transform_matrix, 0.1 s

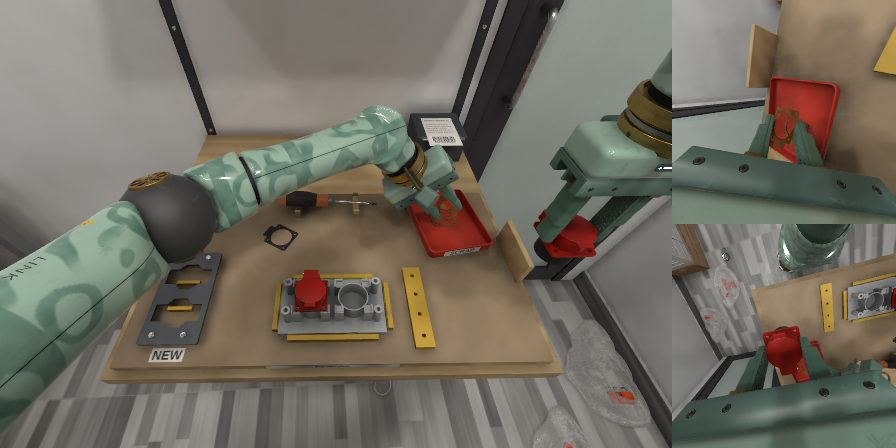R 366 -263 236, 0 0 -100, -2 100 0, 44. L 534 -201 89, 1 -67 -74, 0 74 -67, 29. Base. Head 0 50. Camera 151 0 500, 64 0 -77, 0 -100 0
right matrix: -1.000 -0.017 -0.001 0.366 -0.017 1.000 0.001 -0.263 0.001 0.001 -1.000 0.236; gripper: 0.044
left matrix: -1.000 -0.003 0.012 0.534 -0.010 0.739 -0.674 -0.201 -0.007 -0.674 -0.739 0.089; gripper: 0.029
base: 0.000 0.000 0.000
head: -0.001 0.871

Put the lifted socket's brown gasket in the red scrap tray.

right matrix: -1.000 -0.017 -0.001 0.366 -0.017 1.000 0.001 -0.264 0.001 0.001 -1.000 0.236; gripper: 0.034
left matrix: -1.000 -0.003 0.013 0.534 -0.011 0.738 -0.674 -0.202 -0.007 -0.674 -0.738 0.082; gripper: 0.028
